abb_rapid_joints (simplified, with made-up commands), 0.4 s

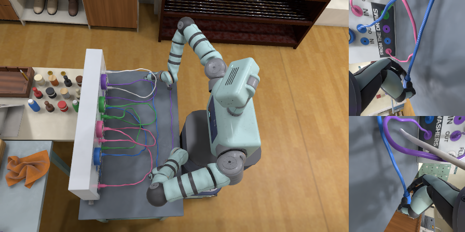R joints 65 83 -118 125 20 -87 111, 356 -445 29, 8 -65 -75, 99 13 0, 4, tips 15 27 90, 15 50 91, 5 37 54. L joints 78 34 -120 126 86 -142 164, 327 209 29, 5 66 -75, -100 7 0, 5, tips 15 -26 90, 15 -50 91, 6 -37 53. Torso joints 282. Base. Camera 413 462 1382, -13 -42 -90, -99 4 12
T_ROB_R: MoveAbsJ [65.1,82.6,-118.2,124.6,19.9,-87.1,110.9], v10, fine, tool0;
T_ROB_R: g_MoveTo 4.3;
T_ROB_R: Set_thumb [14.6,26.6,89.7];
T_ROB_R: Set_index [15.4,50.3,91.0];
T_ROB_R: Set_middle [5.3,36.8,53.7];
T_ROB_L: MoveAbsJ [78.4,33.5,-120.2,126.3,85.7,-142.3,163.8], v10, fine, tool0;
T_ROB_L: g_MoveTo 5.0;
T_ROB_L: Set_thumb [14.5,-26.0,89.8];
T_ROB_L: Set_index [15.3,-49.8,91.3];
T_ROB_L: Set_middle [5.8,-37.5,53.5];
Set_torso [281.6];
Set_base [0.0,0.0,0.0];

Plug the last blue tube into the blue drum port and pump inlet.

T_ROB_R: MoveAbsJ [64.3,90.6,-123.4,128.0,-3.6,-73.4,103.3], v80, fine, tool0;
T_ROB_R: g_MoveTo 0.0;
T_ROB_R: Set_thumb [14.7,30.6,88.7];
T_ROB_R: Set_index [16.2,46.2,88.7];
T_ROB_R: Set_middle [5.3,37.8,52.9];
T_ROB_L: MoveAbsJ [80.6,31.2,-120.3,128.3,89.2,-144.7,166.1], v50, fine, tool0;
T_ROB_L: g_MoveTo 0.0;
T_ROB_L: Set_thumb [14.8,-30.8,88.0];
T_ROB_L: Set_index [16.1,-45.1,89.2];
T_ROB_L: Set_middle [5.8,-38.2,52.3];
